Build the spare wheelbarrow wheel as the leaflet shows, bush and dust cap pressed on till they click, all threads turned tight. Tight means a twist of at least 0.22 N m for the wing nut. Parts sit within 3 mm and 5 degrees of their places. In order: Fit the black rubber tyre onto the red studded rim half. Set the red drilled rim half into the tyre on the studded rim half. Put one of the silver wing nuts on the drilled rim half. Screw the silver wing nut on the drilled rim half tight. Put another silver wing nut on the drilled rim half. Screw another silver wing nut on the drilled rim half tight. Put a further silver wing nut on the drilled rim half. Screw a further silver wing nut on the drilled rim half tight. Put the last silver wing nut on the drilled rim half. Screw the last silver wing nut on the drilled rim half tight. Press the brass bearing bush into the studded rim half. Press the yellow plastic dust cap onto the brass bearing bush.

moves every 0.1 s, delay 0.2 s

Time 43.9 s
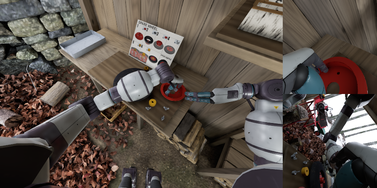C556 R573620327455569556411470465119t521486652i530630654m506630655e614641215 L557662364499600499417499444070t522502654i522378655m509446593e430626311 E505556

L499469500t501533488i500464481
L498460500t500534488
L494457501500501500500t502535487i500464480
L483460503500504500500t501536486i499463480
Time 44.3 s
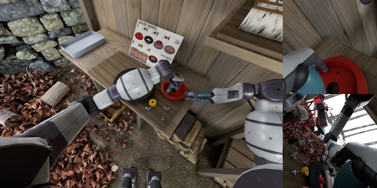C556 R573620327455569556411470465119t521486652i530630654m506630655e614641215 L557653364500600500417500444069t523501654i522376655m509446593e429624314 E505556

L471469506500506500500t500537485i499462479
L457483509499508500500t500539484i499462479
L449492511499510500500t499540483i500461478
L444498513500512500500t500541483
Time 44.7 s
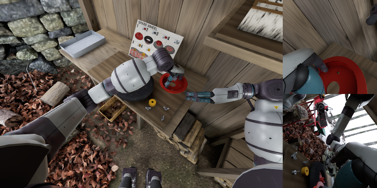C556 R573620327454569556411470465119t521486652i530630654m506630655e614641215 L550640366500600501415500448069t523501655i522377655m509446593e424619317 E505556

L444499513500512500500t501541483i500460477
L444501513499512501500t502540483
L444501512499511501500t500540483
L444501512499511500500
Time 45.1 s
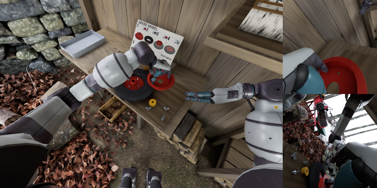C556 R573620327454569556411470465119t521486652i530630654m506630655e614641215 L529638371500600501408501462070t522501655i522377655m509446593e406614315 E505556

L444501512500511500500
L445502513500512500500i500460477
L448503512499511501500t501540483
L457508509499509501500
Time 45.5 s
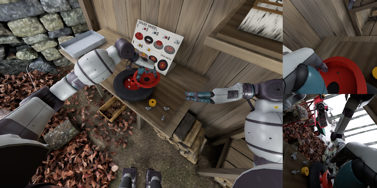C556 R573620327454569556411470465119t521486652i530630654m506630655e614641215 L506639376500600501403501477070t522501655i522377655m509446593e389608311 E505556

L469512507500506501500e485493493
L482512504
L492508502500501500500
L499504500499501500500t502539483
